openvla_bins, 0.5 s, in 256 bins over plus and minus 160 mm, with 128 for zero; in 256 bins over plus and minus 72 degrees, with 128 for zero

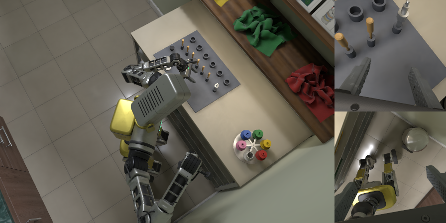R 86 258 1174, -1 32 95, -24 92 -32, 110. L 175 -223 1700, 62 38 69, -20 92 -33, 61. Base. Camera 1666, 1 -32 -95

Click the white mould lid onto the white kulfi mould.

128 128 128 128 128 128 255 45 86 164 130 114 119 141 128 128 128
